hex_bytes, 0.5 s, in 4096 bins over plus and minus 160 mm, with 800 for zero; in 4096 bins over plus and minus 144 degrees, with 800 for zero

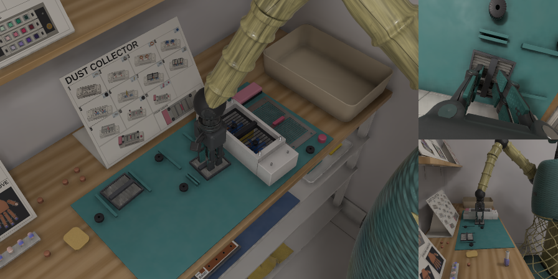R -1 1090 864, 0 100 0, -64 0 77, 29. Base. Camera 1124, 0 76 65, 100 0 0

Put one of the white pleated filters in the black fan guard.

800801804800800800FEE800800800
